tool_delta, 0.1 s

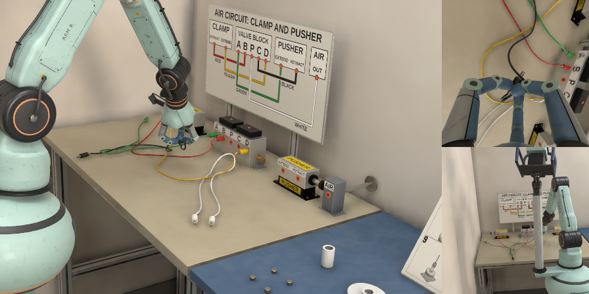R -90 576 1632, 6 89 45, 91 -24 34, 2, tips 0 -13 135, 0 0 127, -7 11 134. Base. Camera 671, 2 34 94, 100 -4 0

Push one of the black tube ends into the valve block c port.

R499495498505503489498t500508495i501500502m506490494 B500500500
